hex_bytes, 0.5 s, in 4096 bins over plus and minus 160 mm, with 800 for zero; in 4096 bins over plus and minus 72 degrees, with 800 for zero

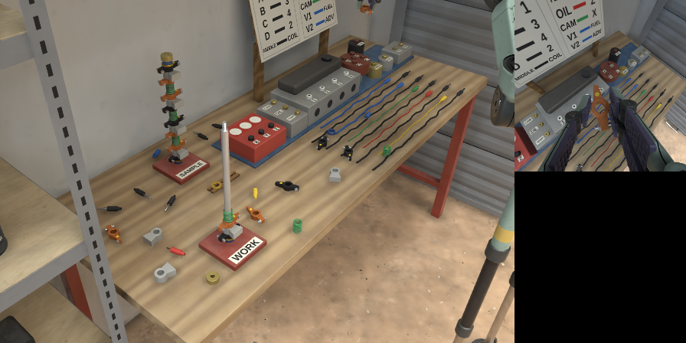R 325 548 1550, -2 77 64, 99 -7 11, 27. Base. Camera 1674, 0 61 79, 100 0 0

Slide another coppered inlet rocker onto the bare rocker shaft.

8068097FF7F580080CD087FB81C800
